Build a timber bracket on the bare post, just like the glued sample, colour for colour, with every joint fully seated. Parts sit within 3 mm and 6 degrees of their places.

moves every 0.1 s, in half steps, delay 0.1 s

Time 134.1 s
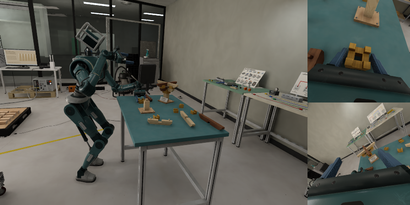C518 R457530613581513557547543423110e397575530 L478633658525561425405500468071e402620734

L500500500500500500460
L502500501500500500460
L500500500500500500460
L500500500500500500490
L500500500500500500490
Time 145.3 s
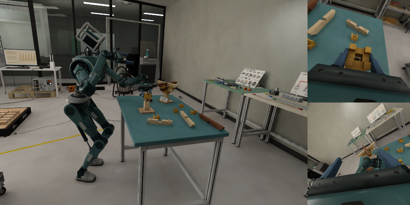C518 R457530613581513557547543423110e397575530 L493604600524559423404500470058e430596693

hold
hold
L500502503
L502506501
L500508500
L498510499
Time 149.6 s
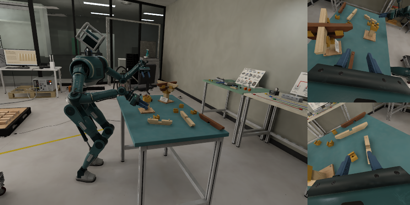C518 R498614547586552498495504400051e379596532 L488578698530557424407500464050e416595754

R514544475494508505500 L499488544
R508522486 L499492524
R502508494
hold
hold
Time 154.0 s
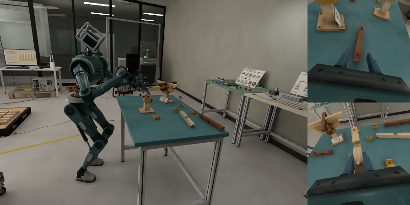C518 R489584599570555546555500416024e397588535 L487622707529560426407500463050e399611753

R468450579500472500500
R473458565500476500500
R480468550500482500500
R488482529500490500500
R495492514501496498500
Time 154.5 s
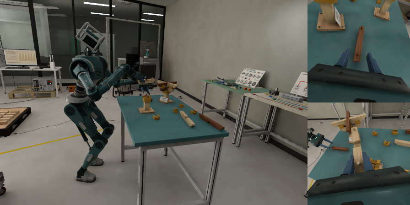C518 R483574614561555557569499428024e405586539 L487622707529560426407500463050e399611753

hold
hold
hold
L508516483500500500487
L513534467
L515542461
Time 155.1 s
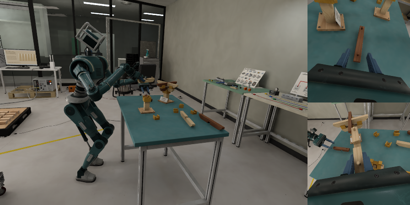C518 R483574614560554558570499428024e405586539 L488625705529560426407500463045e400612751

L514540468
L510532477
L505524486
L502514494500498500500
L501506498
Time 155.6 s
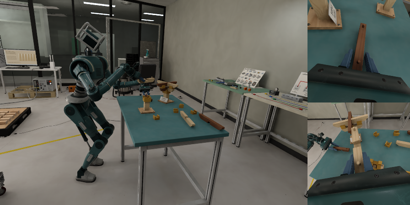C518 R483574614560555558570499428024e405586539 L490633698529560426407500463037e401614747

L500500500
L500500500500500500463
hold
hold
hold
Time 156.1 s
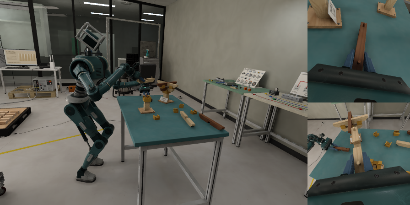C518 R483574614560555558570499428024e405586539 L490634698530560426407500462024e401614747

hold
hold
L500480500
L498456499e508496503
L498430493
L496414485500498500500
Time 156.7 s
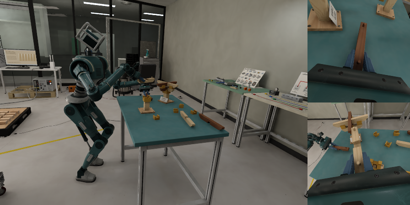C518 R483574614560555558570499428024e405586539 L490628698530560426407500462024e402613748

R500498500 L494406475500490500500
L489406464498482499500
L489406459498478499500e516494492
L488406456498478499500e526492485
L487408455499478502500e533486483
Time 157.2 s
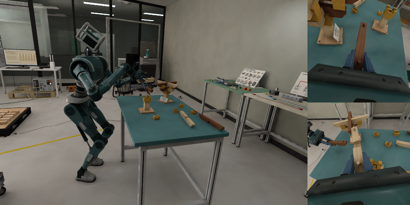C518 R483574614560555558570499428024e406586539 L488603690540560431413500450024e407609748

L487410455499478502500
L488412456497478500500
L489418459498480499500
L491432466500484500500
L494448475500488500500
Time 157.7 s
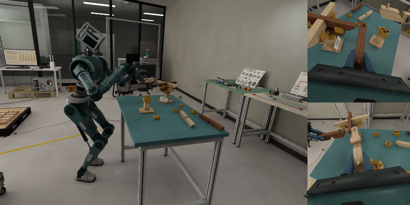C518 R483574614560555558570499428024e406586539 L485580678553560440425500434024e419602743

L495470486497492500500
L498486493
L500496497500500500500
hold
hold
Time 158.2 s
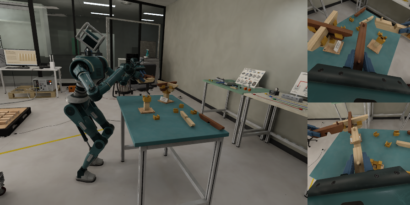C518 R483574614560555558570499428024e406586539 L484575676555560442428499430024e422600741

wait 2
B500498502
B499496504
B498493506
B498491508
B498489510
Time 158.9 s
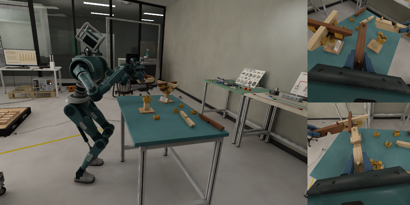C518 R483574614560555559570499429024e407586538 L483575675556560443429499430024e419600739

B498488512
B497486513
B496483515
B496481517
B496479520
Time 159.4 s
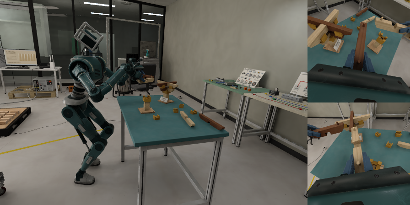C518 R483574613557555562574499433024e411586533 L480575674559560446432499426024e413600735

B496478521
B495476523
B495474524
B494472526
B494470527
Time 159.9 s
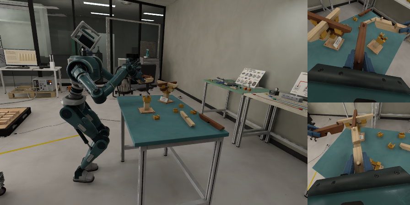C518 R483574611551555566579499439024e418586525 L476575672563560451439499421024e403600727

B494469529
B494468530
B494466531
B493465532
B493464534
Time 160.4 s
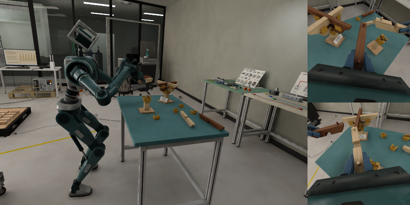C518 R484574609544555571585499448024e429586516 L470575669568560458448499415024e391600714

B493463535
B493462536
B493461536
B492460537
B492459537
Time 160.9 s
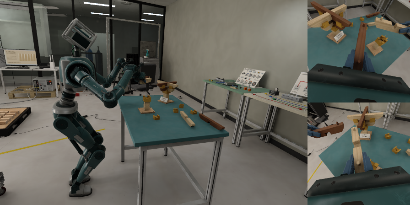C518 R485574607534555577592499460024e443586507 L463575664573560467460499409024e379600699

B492459538
B493459538
B493459539
B492458539
B492458539
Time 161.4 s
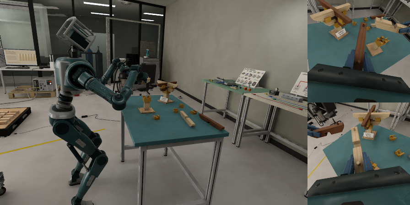C518 R486574604523555581596499473024e459586499 L456575657577560478473499404024e368600680

B492458538
B492458538
B492459538
B493459538
B493460538
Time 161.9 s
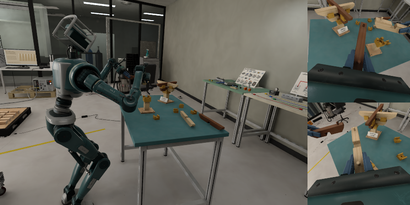C518 R488574601511555583599499487024e476586494 L451575650579560489487500401024e360600660

B493460537
B493461536
B493462535
B493463535
B493464534
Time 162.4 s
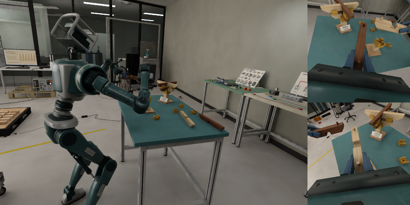C518 R490574599500555584600500501024e492586491 L447575643580560500501499400024e356600641

B493465533
B493466531
B493467530
B494469529
B495471528
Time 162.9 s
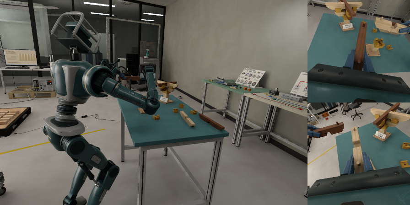C518 R492574598490555583599499512024e507586491 L444575635579560510512500401024e354600623

B495472526
B495474524
B495475522
B495477521
B495479520
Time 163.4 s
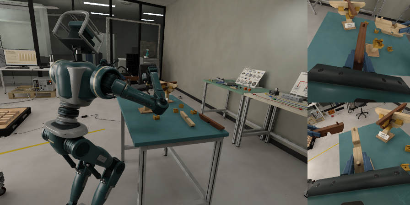C518 R494574597482555582598499521024e518586492 L442575630578560517521499402024e354600610

B496482518
B497483516
B497485513
B497487512
B498490510
